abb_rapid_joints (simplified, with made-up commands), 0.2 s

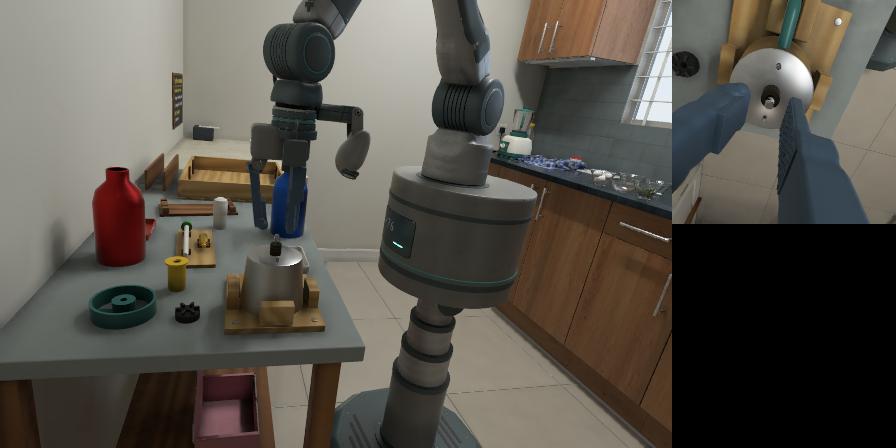R joints -26 33 111 0 36 -58, 488 223 970, -1 0 -100, -99 11 1, 28. Torso joints 255. Base. Camera 633 806 1171, -35 -89 -31, -94 33 12
MoveAbsJ [-25.9,33.2,110.6,0.1,36.4,-57.9], v10, fine, tool0;
g_MoveTo 28.3;
Set_torso [254.5];
Set_base [0.0,0.0,0.0];

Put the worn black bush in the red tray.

MoveAbsJ [-25.9,35.4,110.7,0.1,34.1,-57.9], v100, fine, tool0;
